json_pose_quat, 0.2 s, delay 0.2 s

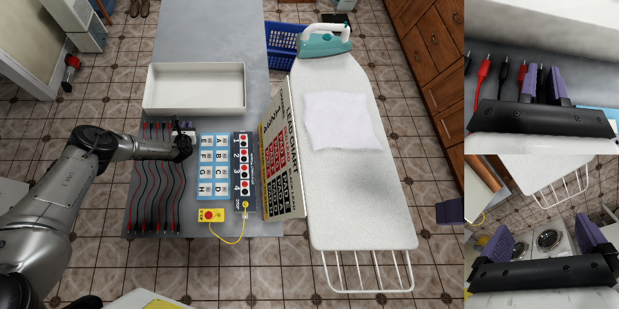R 355 -376 477, 0 0 -100, 0 -100 0, 94. L 590 344 23, 85 27 -45, 30 -95 0, 17. Head 17 69. Camera 213 17 849, 34 11 -93, 30 -96 0
{"right": {"position": [0.355, -0.376, 0.477], "rotation": [0.000, -1.000, -0.001, 0.000], "gripper": 0.094}, "left": {"position": [0.590, 0.344, 0.023], "rotation": [0.081, -0.841, -0.129, -0.519], "gripper": 0.017}, "head": [0.301, 1.201]}

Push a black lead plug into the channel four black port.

{"left": {"position": [0.590, 0.343, 0.021], "rotation": [0.081, -0.843, -0.129, -0.515], "gripper": 0.000}, "head": [0.303, 1.201]}
